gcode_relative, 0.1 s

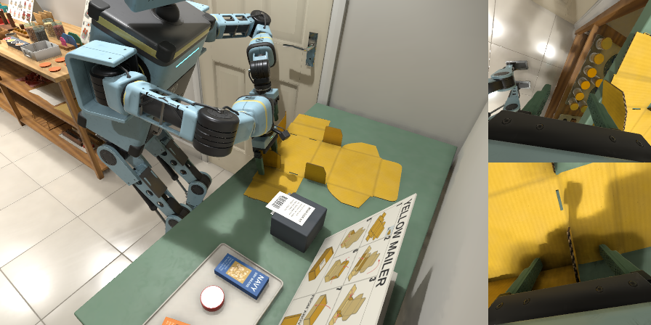R 454 -45 16, 16 -3 -99, -17 -98 0, 108. L 384 230 30, 19 -3 -98, 97 -17 19, 70. Base. Camera 626 -886 715, -23 74 -64, 96 29 0

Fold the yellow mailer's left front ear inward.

T1 G91 G1 X0.0 Y0.0 Z0.0 A0.0 B0.0 C0.0 S109.6
T2 G91 G1 X15.8 Y0.9 Z-0.6
